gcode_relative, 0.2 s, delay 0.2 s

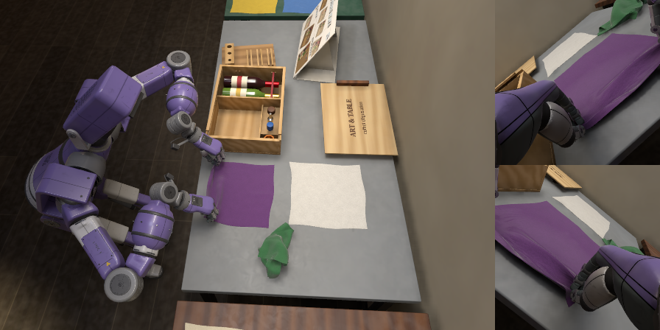R 465 -115 22, 3 0 -100, 99 14 3, 0, tips 16 45 122, 20 57 126, 4 55 124, -12 52 122. L 459 110 22, 3 -1 -100, -99 14 -3, 0, tips 16 -44 122, 20 -59 125, 4 -56 125, -12 -52 122. Base. Camera 714 -688 1202, -9 56 -83, 100 9 -4

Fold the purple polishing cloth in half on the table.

T1 G91 G1 X2.7 Y-0.6 Z6.6
T2 G91 G1 X2.9 Y0.0 Z6.7
